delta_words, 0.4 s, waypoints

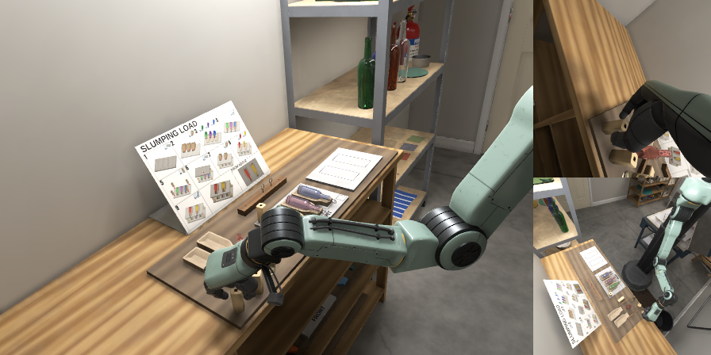R -131 631 588, 3 94 35, -99 0 10, 19, tips 19 30 149, 20 82 150, 8 53 90, -13 48 80. Base. Camera 697, -5 50 86, 100 10 0

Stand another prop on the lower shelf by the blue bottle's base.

R away 3 open 1t500500500i500500500m499500500r500499500 B500500500
